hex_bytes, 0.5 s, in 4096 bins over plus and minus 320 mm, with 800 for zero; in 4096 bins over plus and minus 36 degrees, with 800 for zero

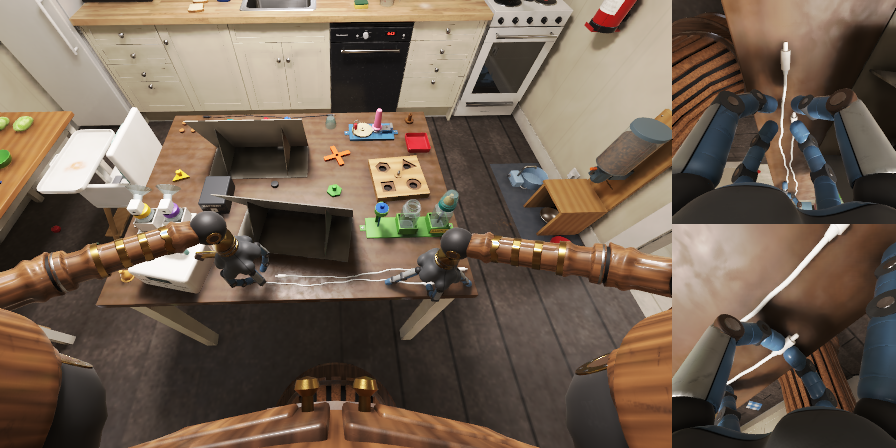R 310 935 359, 0 100 0, -2 0 -100, 6, tips 0 -12 163, 135 0 167, 0 13 163, -134 0 168. L -256 867 365, 17 99 0, -69 12 72, 32, tips 0 26 178, 25 0 179, 0 -25 179, -25 0 179. Base. Head 0 57. Camera 939, 0 84 54, 100 0 0

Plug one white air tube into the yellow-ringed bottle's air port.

7F77FE7C0800800800FFF8008008007FA800806800800800807800803800800800800800800D64800800800800800800800800800800800800800800800800800
